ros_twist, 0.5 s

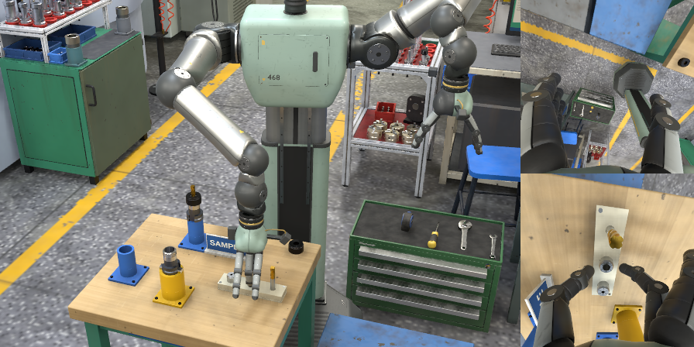R 609 -75 54, 5 -1 -100, 100 -5 5, 37, tips 0 -29 145, 23 102 129, 0 26 146, -23 102 129. L 413 397 334, 0 0 -100, 0 -100 0, 126, tips 0 76 145, 23 -74 147, 0 -74 147, -23 -74 147. Base. Camera 1929 85 1087, -87 -9 -49, -9 100 -2

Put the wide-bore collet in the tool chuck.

right_twist: {linear: {x: 0.000, y: 0.001, z: -0.022}, angular: {x: 0.00, y: 0.00, z: 0.00}}
right_gripper: {position: 0.034}
right_thumb: {thumb_x: 0.000, thumb_y: -0.004, thumb_z: 0.002}
right_index: {index_x: 0.000, index_y: 0.003, index_z: -0.001}
right_middle: {middle_x: 0.000, middle_y: 0.009, middle_z: 0.003}
right_ring: {ring_x: 0.000, ring_y: 0.003, ring_z: 0.000}
left_twist: {linear: {x: 0.000, y: 0.000, z: 0.000}, angular: {x: 0.00, y: 0.00, z: 0.00}}
left_gripper: {position: 0.126}
left_thumb: {thumb_x: 0.000, thumb_y: 0.000, thumb_z: 0.000}
left_index: {index_x: 0.000, index_y: 0.000, index_z: 0.000}
left_middle: {middle_x: 0.000, middle_y: 0.000, middle_z: 0.000}
left_ring: {ring_x: 0.000, ring_y: 0.000, ring_z: 0.000}
cmd_vel: {linear: {x: 0.000, y: 0.000}, angular: {z: 0.000}}
